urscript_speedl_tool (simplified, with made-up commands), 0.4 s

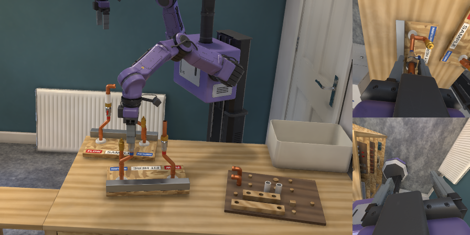R -357 456 2159, 0 100 0, -46 0 89, 94. L -129 672 1328, 0 100 0, -2 0 100, 38. Base. Camera 878, 2 41 91, 100 -4 0

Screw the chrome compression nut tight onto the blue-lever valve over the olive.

right: speedl(in_tool([0.000, 0.000, 0.000, 0.00, 0.00, 0.00]), a=5)
right: rq_move(0)
left: speedl(in_tool([-0.001, 0.000, 0.000, 0.01, -0.01, -2.18]), a=5)
left: rq_move(151)
set_base([0.000, 0.000, 0.000])
